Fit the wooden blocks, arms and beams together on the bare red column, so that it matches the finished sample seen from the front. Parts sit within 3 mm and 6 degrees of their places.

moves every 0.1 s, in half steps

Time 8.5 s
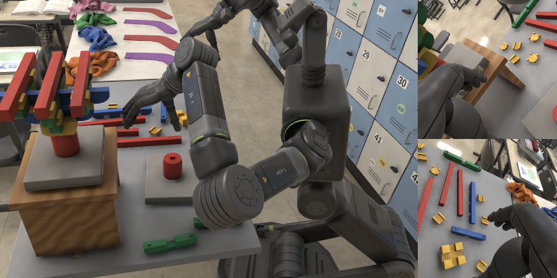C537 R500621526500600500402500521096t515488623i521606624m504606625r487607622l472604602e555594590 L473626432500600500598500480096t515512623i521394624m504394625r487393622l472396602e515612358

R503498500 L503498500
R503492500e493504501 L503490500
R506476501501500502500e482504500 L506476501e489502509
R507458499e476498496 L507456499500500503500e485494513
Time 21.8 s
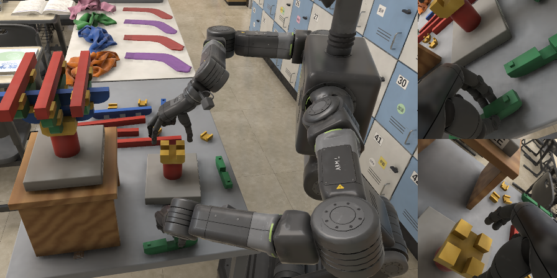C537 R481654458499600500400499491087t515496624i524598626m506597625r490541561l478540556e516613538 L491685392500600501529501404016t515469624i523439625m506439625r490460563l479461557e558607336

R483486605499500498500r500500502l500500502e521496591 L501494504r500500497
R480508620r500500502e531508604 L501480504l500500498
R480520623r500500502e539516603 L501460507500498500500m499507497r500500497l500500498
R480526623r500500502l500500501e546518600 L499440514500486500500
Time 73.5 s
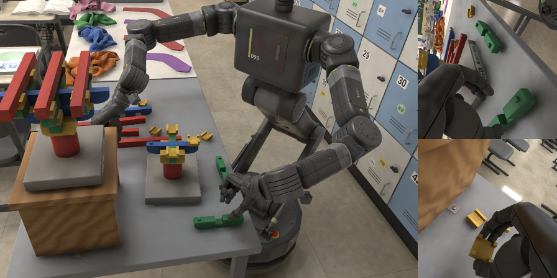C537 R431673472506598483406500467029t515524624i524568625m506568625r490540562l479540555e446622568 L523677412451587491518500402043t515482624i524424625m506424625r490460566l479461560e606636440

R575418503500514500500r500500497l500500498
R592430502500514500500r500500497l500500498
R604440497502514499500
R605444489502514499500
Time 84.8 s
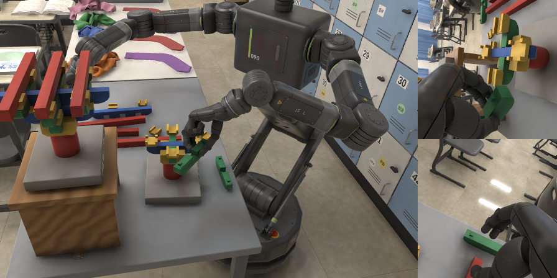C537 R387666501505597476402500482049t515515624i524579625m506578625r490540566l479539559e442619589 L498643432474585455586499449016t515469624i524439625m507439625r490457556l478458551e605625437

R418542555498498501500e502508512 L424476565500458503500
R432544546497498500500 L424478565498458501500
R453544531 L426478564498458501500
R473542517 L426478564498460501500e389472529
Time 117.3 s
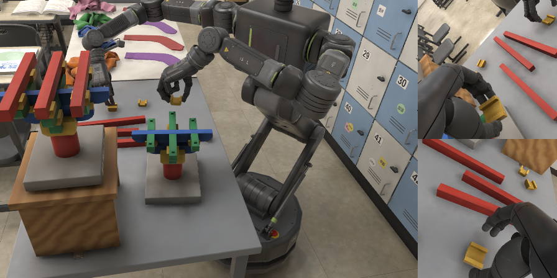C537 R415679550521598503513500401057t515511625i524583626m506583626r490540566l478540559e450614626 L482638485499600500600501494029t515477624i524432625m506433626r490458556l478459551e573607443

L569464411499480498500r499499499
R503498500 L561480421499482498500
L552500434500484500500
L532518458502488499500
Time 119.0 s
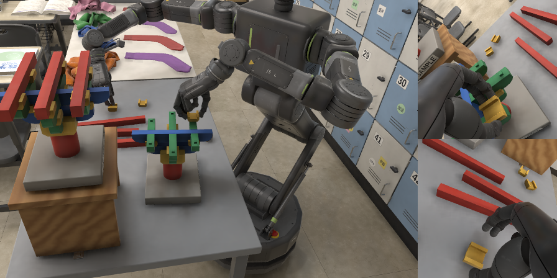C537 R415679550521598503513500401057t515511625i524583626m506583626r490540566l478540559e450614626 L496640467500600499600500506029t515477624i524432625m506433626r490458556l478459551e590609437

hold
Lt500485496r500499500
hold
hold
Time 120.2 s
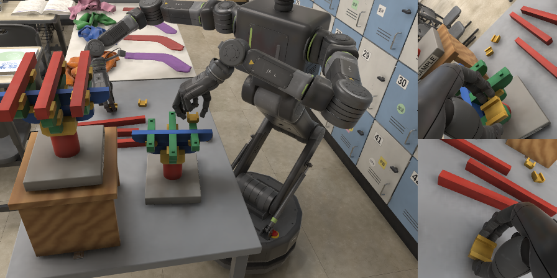C537 R415688550521598503513500401031t515522625i524568626m506568626r490540566l478540559e449616624 L496639467501600499600499506043t515483624i524425626m506425626r490458557l478459552e590609437

Rt501514496i499493498m500494497r500500497 L516456513500504500500t500508500m500489499r500502508l501502506e504470499
Rl501500497 L529454525500508500500l500501504
Rt501516496i499491498m500492498r500500497 L549476543500512500500t500501500
R503494500r500500497l501500498 L564504559500514500500r500500502l500500502
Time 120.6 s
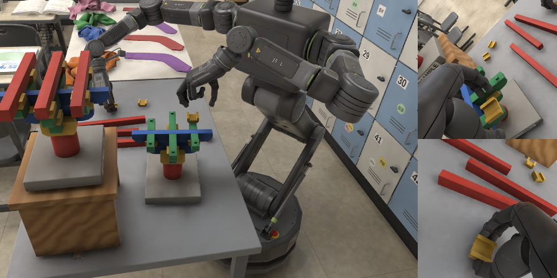C537 R415689550521598503513500401029t515523624i524568626m507567625r490540562l479540556e449616624 L502633473500600499600500500057t515489624i524417626m506417625r490460564l478460556e592604437

R503478500l500500498 L573532569500516500500r500500502
R503458500r500500497l500500498 L574544571500518500500
R502434499500508500500 L574552571502518499500l501500502
R503418497500518500500m499492497r500501497l500501498 L573556569502518499500
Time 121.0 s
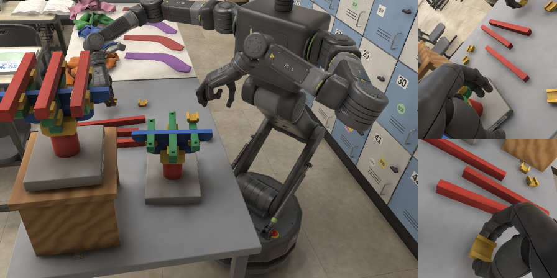C537 R415680550521598502510500401029t515523624i524567626m507567626r490540559l479540554e450615626 L515642487500600499599500489058t515490624i524417626m506417625r490460566l479460559e599609436

R510402487500526500500 L567564562503518500500
R520394473500530500500 L559574555503518500500e528540500
R532402450500532500500r499501498l500501498 L544578541502516499500l500501500
R542416432500534500500 L531576529500514500500
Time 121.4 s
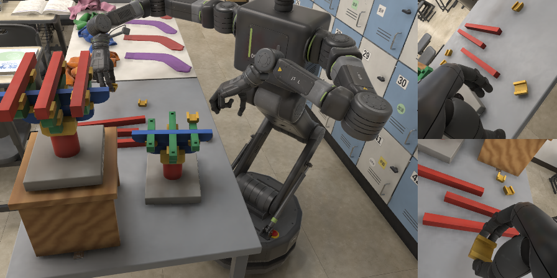C537 R419662544521598498491500400029t515523624i524567626m506567625r490541557l478541552e453611631 L525656496500600500598500478058t515490624i524417626m506417625r490460566l479461559e605617436

R552438413500534500500 L517566514500512500500
R557452403500534500500r500502499 L509552505500510500500
R559464399500532500500e477492457 L503530500
R561464398499534498500e474486446
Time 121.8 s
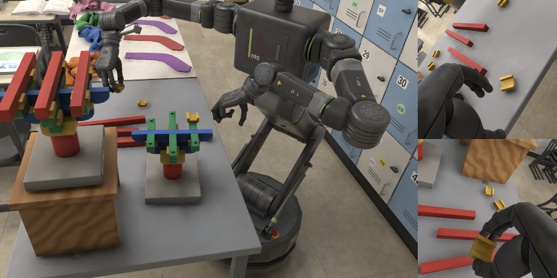C537 R429653525519598494469500405029t515523624i524567626m506567625r490543556l478542551e450610627 L527665498500600500596500473058t515490624i524417626m506417625r490460566l479461559e607623436

R561466398499534498500
R562466399500534500500
R562466399500534500500
R561466401500534500500
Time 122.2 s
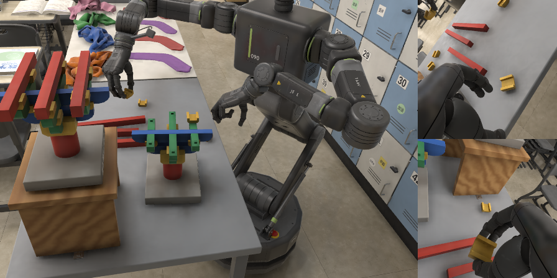C537 R440647506518598490449500414029t515523624i524567626m506567625r490543556l478542551e445607613 L527665498500600500596500473058t515490624i524417626m506417625r490460566l479461559e607624436

R561466401500534500500
R562466399500534500500
R562466399498534501500e495470377
R561466401498534501500e505468371
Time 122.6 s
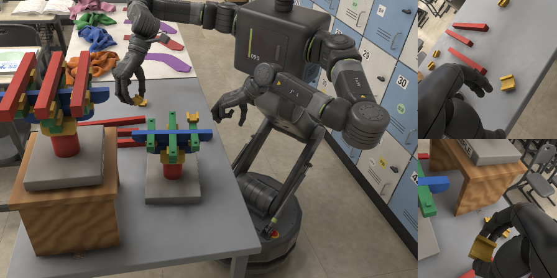C537 R452641486515598486431500428029t515523624i524567626m506567625r490543556l478541551e442603591 L527665498500600499596500473058t515490624i524417626m506417625r490460566l479461559e607624436

R561464401498534501500e517462367
R562466402500534500500
R563466401500534500500
R563468401500534500500
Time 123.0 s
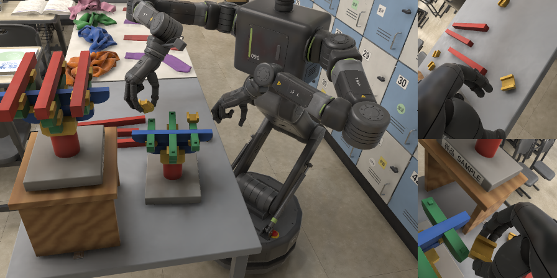C537 R463635467512598483417500445029t515523624i524567626m506567625r490543556l478541551e447596565 L527665498500600500596500473058t515490624i524417626m506417625r490460566l479461559e607623437

R561466401500534500500e565466371
R559466402498534501500
R561466401498534501500 L501498502
R562470402498534501500
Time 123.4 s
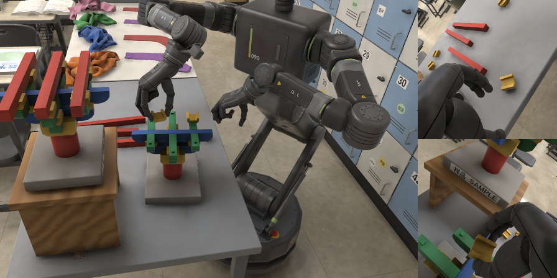C537 R473630450508598481407500462029t515523624i524567626m506567625r490543556l478542551e461591541 L527665497500600500596500473058t515490624i524417626m506417625r490460566l479461559e607623437

R559482405500532500500
R555498410498532501500
R542526432498528501500
R527548457498524501500e573522450
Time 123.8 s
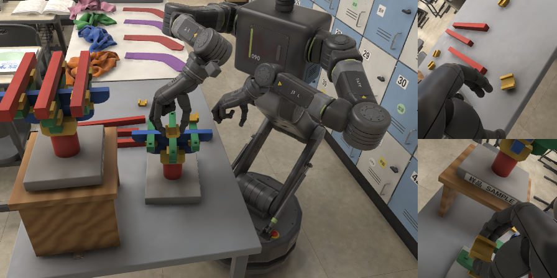C537 R484631431503598480401500485029t515523624i524567626m506567625r490543556l478541551e482591522 L527665497500600500596500473058t515490624i524417626m506417625r490460566l479461559e607623437

R510554481498516501500e538526474
R502542496497510500500
R500524503
hold
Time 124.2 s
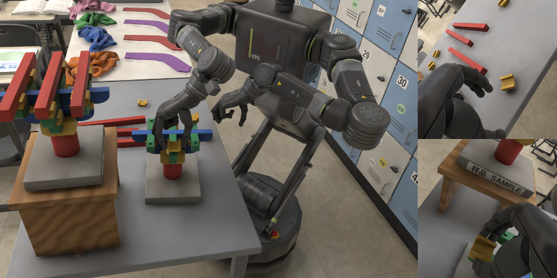C537 R485638429502598479400500491029t515523624i524567626m506567625r490543556l478541551e487595518 L527665497500600500596500473058t515490624i524417626m506417625r490460566l479461559e607623437

hold
hold
hold
hold
R497496505 L497498505
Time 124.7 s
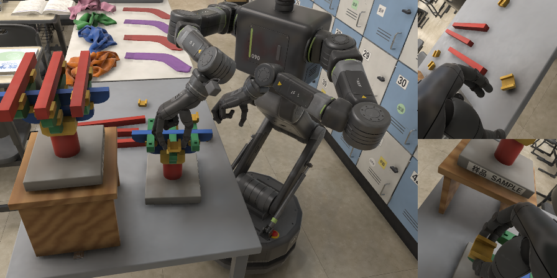C537 R485638429502598479400500491029t515523624i524567626m506567625r490543556l478541551e487595518 L527665497500600500596500473058t515490624i524417626m506417625r490460566l479461559e607623437

hold
hold
hold
hold
R499502506500498503500
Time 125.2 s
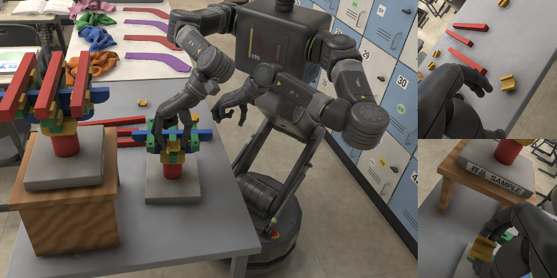C537 R484638429502598479400500491029t515523624i524567626m506567625r490543556l478541551e486595518 L527665498500600500596500473058t515490624i524417626m506417625r490460566l479461559e606623437

R499506506499498506500
R497508505
R500506503
R500506503
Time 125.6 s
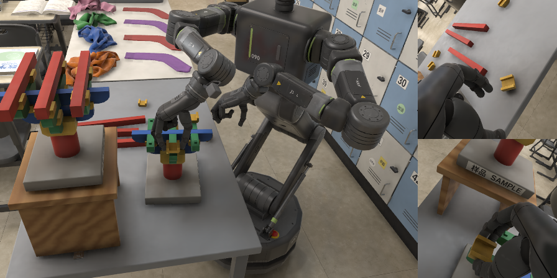C537 R484640430500598479401498490029t515523624i524567626m506567625r490543556l478541551e485596519 L527665498500600500596500473058t515490624i524417626m506417625r490460566l479461559e606623437

R500506503
R500504503
hold
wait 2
Rt501508499i500496499m500496499
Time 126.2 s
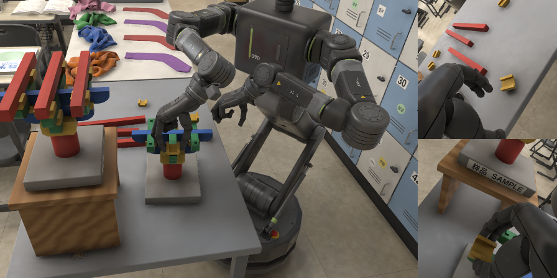C537 R484641430500598479401498490029t515523624i524567626m506567625r490543556l478541551e485597519 L527665498500600500596500473058t515490624i524417626m506417625r490460566l479461559e606623437

R500500503t500499500i500499500m500499500
Ri500501500m500501500
R500502503t500499500i500502500m500502500
R501498504t500499500i500503500m500503500
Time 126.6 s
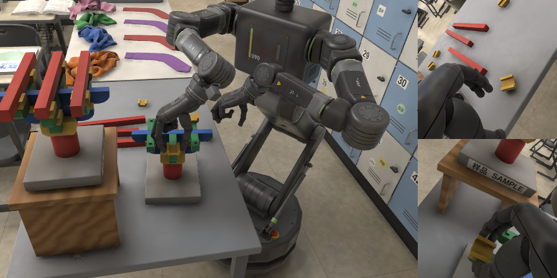C537 R484641430500598479401498490033t515521625i524569626m506569626r490543556l478541551e485597519 L527665498500600500596500473058t515490624i524417626m506417625r490460566l479461559e606623437

R501494504t500498500i500503500m500503500
R498478504t500493500i500509500m500509500r500498504l500500502
R495462507t500489500i500513500m500513500r500499504l500499503
R485446520500496500500t500492500r500498507l501497504
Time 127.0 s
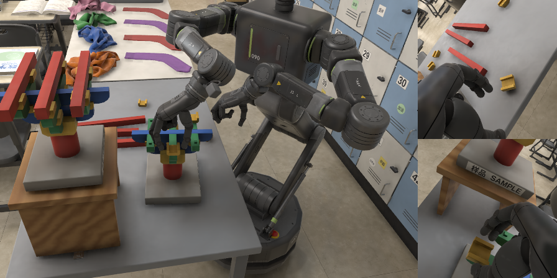C537 R484638430500598479401498490047t515515625i524577626m506577626r490542559l478541553e485596519 L527665498500600500596500473058t515490624i524417626m506417625r490460566l479461559e606623437

R471442537500492500500l501498505
R447456565500490500500r500500504l500500503e422470559
R431478583499488498500r500500502l500500503e401480582 L498500504500500500500
R420500595500486500500r500500502e396494594
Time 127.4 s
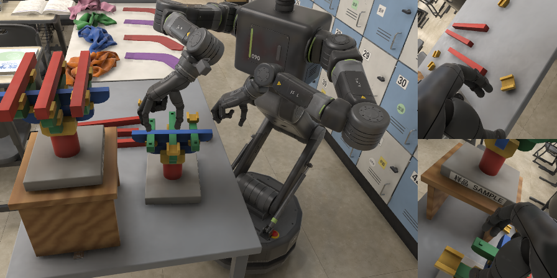C537 R476631440501598479401498484058t515511625i524583626m506583626r490541564l478540557e472590529 L527665498500600500596500473058t515490624i524417626m506417625r490460566l479461559e606624437

R419510596502486499500l500500502e402510602
R413518593502486499500r500500502l501500502e414514603 L501498502
R405518583502486499500r500499501e426514602
R398518571502484499500
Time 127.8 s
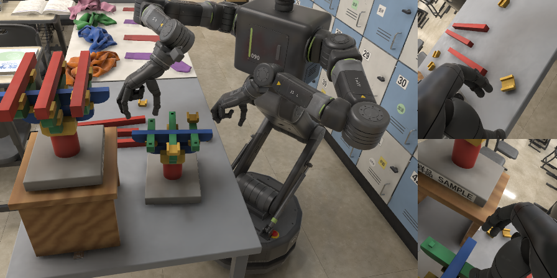C537 R461633455503598479403498476058t515511625i524583626m506583626r490541566l479539559e455592549 L526665498500600500596500473058t515490624i524417626m506417625r490460566l479461559e606623437

R391518559502484499500
R384514544500486500500
R379514535500486500500
R378514528500486500500e481516547
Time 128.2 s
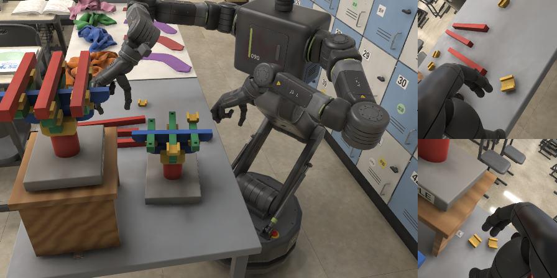C537 R437637466506598480406499465058t515511625i524583626m506583626r490540566l479539560e447597564 L526665498500600500596500473058t515490624i524417626m506417625r490460566l479461559e606624437

R377514524499486498500
R377520524500486500500
R385532525500486500500
R400556520500486500500
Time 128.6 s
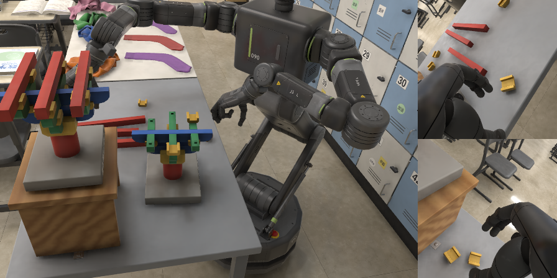C537 R413641471509598481410500456058t515511625i524583626m506583626r490540566l479539560e445601569 L526665498500600500596500473058t515490624i524417626m506417625r490460566l479461559e606624437

R422580515500486500500
R454604510500486500500e497550497
R478614505498486501500e499552498
R496612501498488501500e502552499
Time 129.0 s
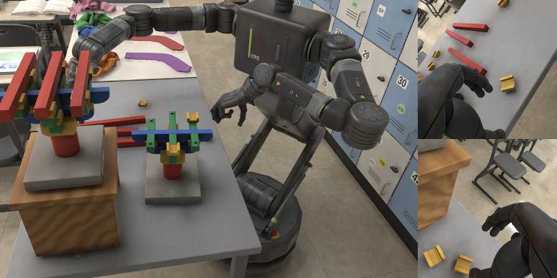C537 R402660473511598483415500447058t515511625i524583626m506583626r490540566l479539560e444610569 L526665498500600500596500473058t515490624i524417626m506417625r490460566l479461559e606624437

R501602502498490501500e503550495
R503580500500492500500
R503562500
R503534500
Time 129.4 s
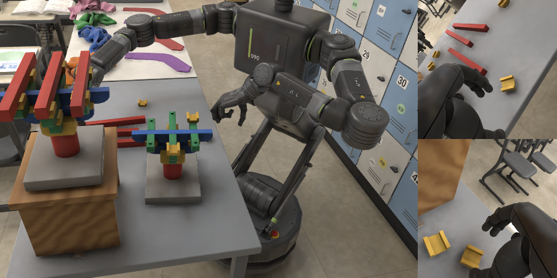C537 R402677473512598483418500442058t515511625i524583626m506583626r490540566l479539560e445618568 L526665498500600500596500473058t515490624i524417626m506417625r490460566l479461559e606624437

hold
hold
hold
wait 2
R503496497
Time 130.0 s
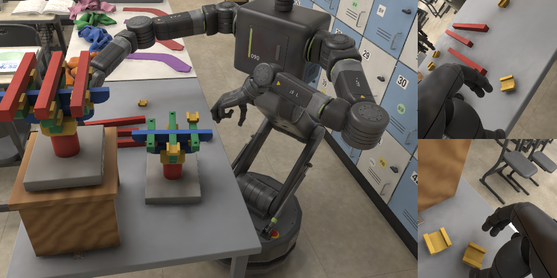C537 R402679473512598483418500443058t515511625i524583626m506583626r490540566l479539560e445619568 L526665498500600500596500473058t515490624i524417626m506417625r490460566l479461559e606624437

hold
hold
R503498500
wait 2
R503520500t500505500i500495500m500494500
